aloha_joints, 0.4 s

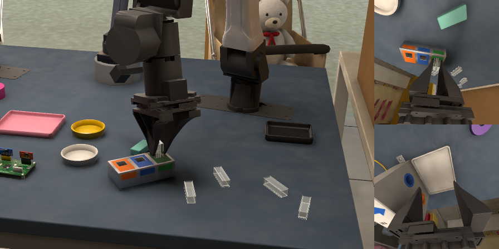R joints 2 23 77 79 92 -1, 395 -295 120, 2 -3 -100, -5 100 -3, 75. L joints 13 10 111 51 102 57, 374 228 43, 20 18 -96, -71 71 -2, 16. Camera 1201 522 485, -87 -26 -42, -30 95 3
[0.227, 0.173, 1.931, 0.882, 1.788, 0.998, 0.22, 0.031, 0.397, 1.346, 1.377, 1.599, -0.017, 1.00]

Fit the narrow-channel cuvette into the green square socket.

[0.227, 0.172, 1.930, 0.876, 1.783, 0.998, 0.43, 0.031, 0.397, 1.346, 1.377, 1.599, -0.017, 1.00]
